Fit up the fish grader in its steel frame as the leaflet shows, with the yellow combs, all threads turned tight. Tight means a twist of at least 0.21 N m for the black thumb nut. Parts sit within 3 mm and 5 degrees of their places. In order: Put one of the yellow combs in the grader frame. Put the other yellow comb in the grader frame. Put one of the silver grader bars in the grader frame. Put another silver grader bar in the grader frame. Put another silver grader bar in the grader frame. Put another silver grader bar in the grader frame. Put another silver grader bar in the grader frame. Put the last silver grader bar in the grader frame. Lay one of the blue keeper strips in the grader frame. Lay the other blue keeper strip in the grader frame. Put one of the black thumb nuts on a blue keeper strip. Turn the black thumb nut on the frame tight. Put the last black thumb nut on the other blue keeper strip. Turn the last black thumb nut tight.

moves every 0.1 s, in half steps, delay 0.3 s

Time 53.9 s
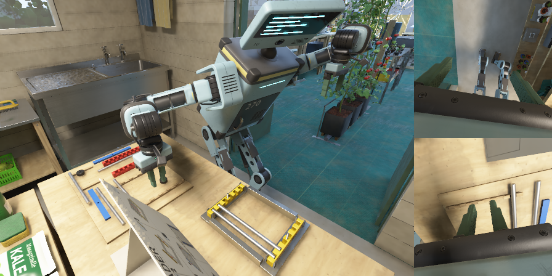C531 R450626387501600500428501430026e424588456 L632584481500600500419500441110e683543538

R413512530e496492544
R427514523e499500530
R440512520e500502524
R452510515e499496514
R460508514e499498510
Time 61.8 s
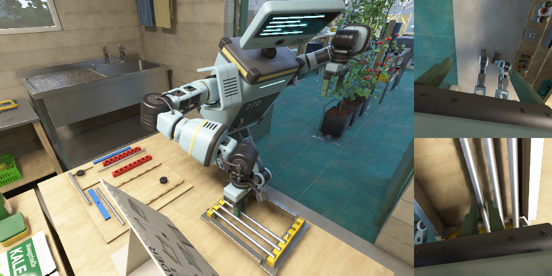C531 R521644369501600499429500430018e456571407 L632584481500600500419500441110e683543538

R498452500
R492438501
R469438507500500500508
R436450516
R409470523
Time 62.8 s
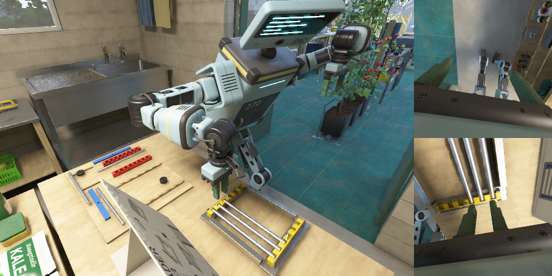C531 R501627373501600499429500430026e440575422 L632584481500600500419500441110e683543538

R383500523502502502500
R383500521
R382500513
R381500502500500502500e487508547
R387500489e489484529
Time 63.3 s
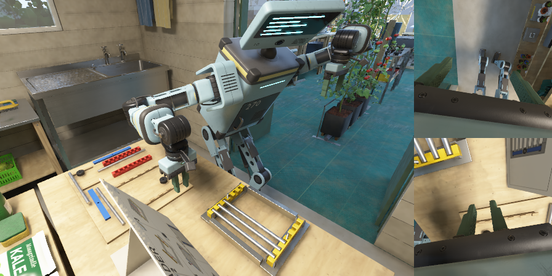C531 R470627381501600500429501430026e428586445 L632584481500600500419500441110e683543538

R396502472e496476500
R410506459e502482482
R424512456500502502500e505484472
R436516460
R447518465
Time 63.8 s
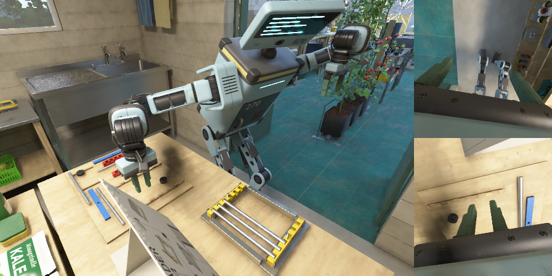C531 R436627379501600500428501430026e425586454 L632584481500600500419500441110e683543538

R461518472
R470516479
R481510486
hold
R498500498
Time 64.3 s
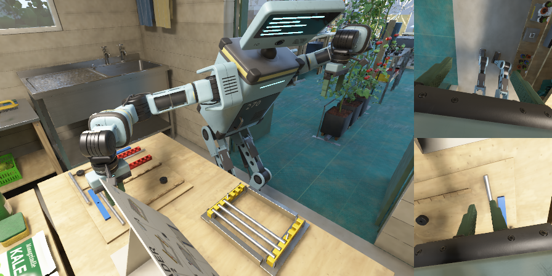C531 R422631371501600501428501431026e426584448 L632584481500600500419500441110e683543538

hold
hold
R504518502
R504536504
R502544504
R502546502
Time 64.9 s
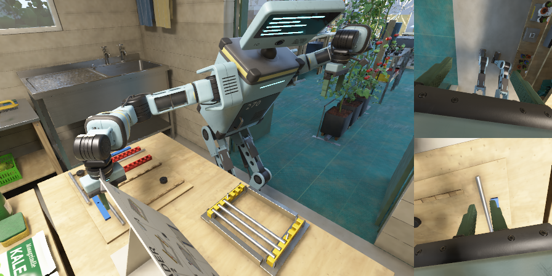C531 R419633370500600500428500431026e427584447 L632584481500600500419500441110e683543537

R502542500
R500534500
R500524500
R500516500
hold
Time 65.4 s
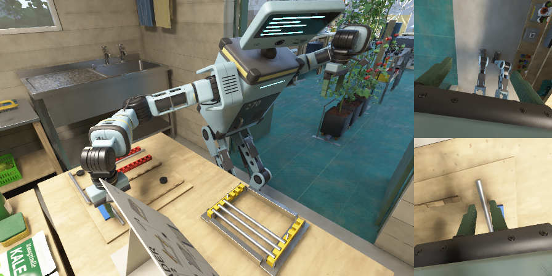C531 R420644370500600500428500431026e427586447 L632584481500600500419500441110e683543537

hold
R500500500500498500474
hold
R500500500500500500500
hold
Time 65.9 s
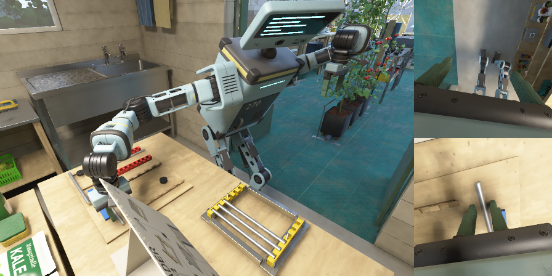C531 R420648370500600500428500431026e427587447 L632584481500600500419500441110e683543537

hold
hold
hold
hold
hold
hold
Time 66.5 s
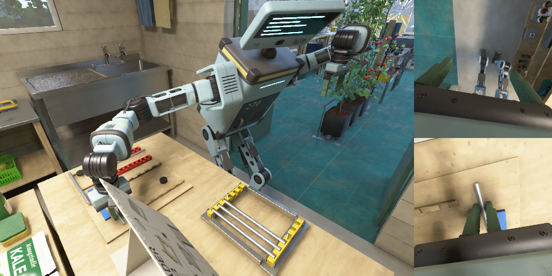C531 R420648370500600500428500430012e427587447 L632584481500600500419500441110e683543537

R500480500
R500458500e498488504
R504440502e498488504
R512428505e497492506
R536424520e494496518
R563434534e491500527
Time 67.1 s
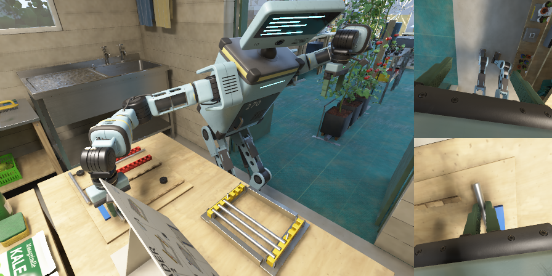C531 R420642370500600500428500430011e426586447 L632584481500600500419500441110e683543537

R588458547e491506533
R603484556e493512531
R614496551e496510522
R618502542e500506504
R622502526e506500477
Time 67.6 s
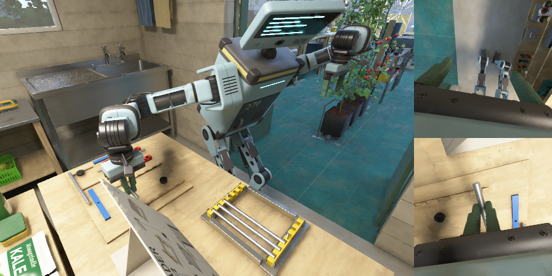C531 R435626379499600499428499431011e425586453 L632584481500600500419500441110e683543537

R624500508502498498500e511486453
R625502492
R625502478
R622502466
R617502459
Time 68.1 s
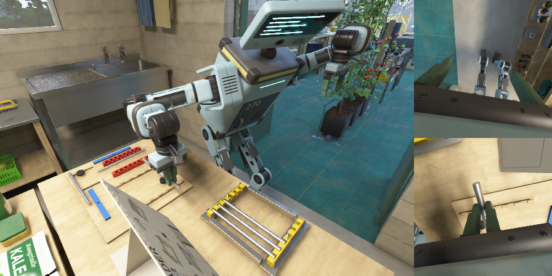C531 R471626385499600500428500430011e427584446 L632584481500600500419500441110e683543537

R613502453
R612502449
R614502447
R612506449498498500500
R605512450e590472426
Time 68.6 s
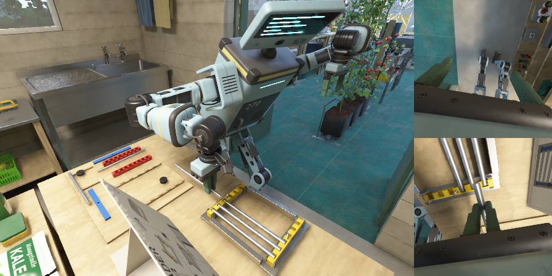C531 R500626375500600500429500430011e437576425 L632584481500600500419500441110e683543537

R599514453e593482437
R588516458e583490450
R578516461
R563516470500500500500
R555514475
